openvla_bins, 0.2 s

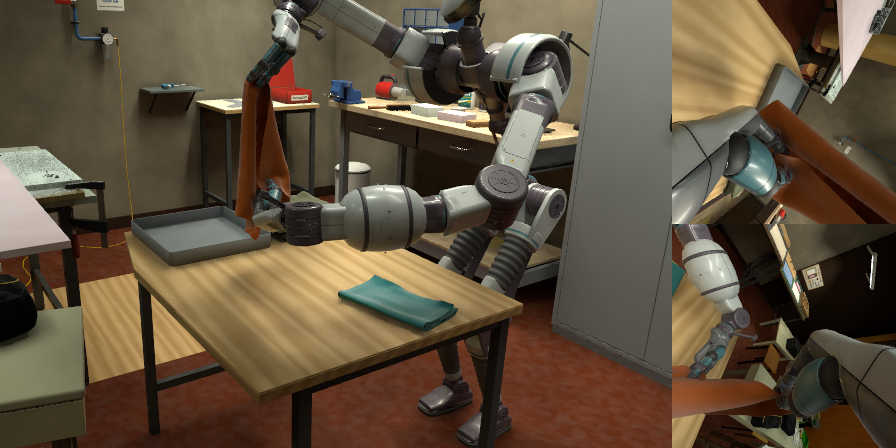R -181 -341 1511, -62 78 10, 25 31 -92, 0, tips 18 52 153, 31 61 155, 5 64 156. L -162 -91 1572, -6 -70 71, 55 -62 -56, 0, tips 23 -53 151, 32 -71 155, 7 -64 152. Base. Camera 1372, 3 -95 -31

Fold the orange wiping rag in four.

128 129 129 125 135 125 0 128 128 128 128 128 128 128 128 128 134 129 122 121 127 130 0 128 128 128 128 128 128 128 128 128 128 128 128
